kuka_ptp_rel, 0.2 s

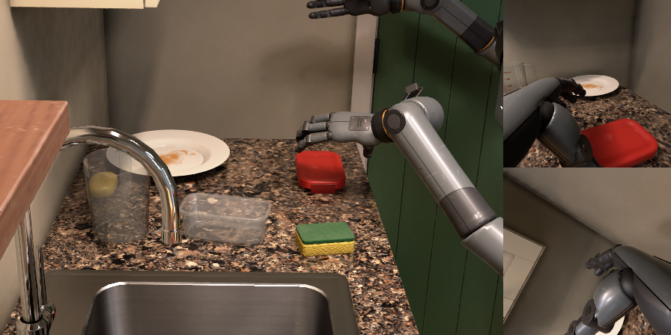R joints -29 54 54 137 -107 42 -71, 456 -324 342, 75 66 3, 65 -72 -22, 96, tips 17 -13 122, 29 106 124, 6 107 125, -18 107 121. L joints 12 20 -26 131 -162 67 -128, 460 -73 98, 20 -61 -76, -96 2 -27, 96, tips 16 23 117, 30 -116 117, 6 -117 118, -19 -117 115. Torso joints 653. Camera 650 1504 722, -1 -92 -39, -100 1 2

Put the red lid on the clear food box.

L: PTP_REL {A1 0.90, A2 -0.48, A3 -0.51, A4 -0.58, A5 -0.59, A6 1.05, A7 0.09}
